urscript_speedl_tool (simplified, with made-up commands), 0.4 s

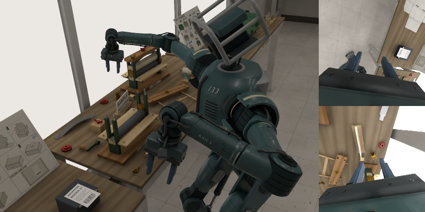R -292 747 1657, -10 98 18, -98 -13 17, 44. L -37 679 741, -24 97 -6, -88 -19 43, 58. Base. Camera 986, -3 51 86, 100 5 0

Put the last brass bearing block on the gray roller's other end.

right: speedl(in_tool([-0.110, 0.007, 0.241, 0.12, -0.11, -0.36]), a=5)
right: rq_move(152)
left: speedl(in_tool([0.000, 0.000, 0.000, 0.00, 0.00, 0.00]), a=5)
left: rq_move(121)
set_base([0.000, 0.000, 0.000])
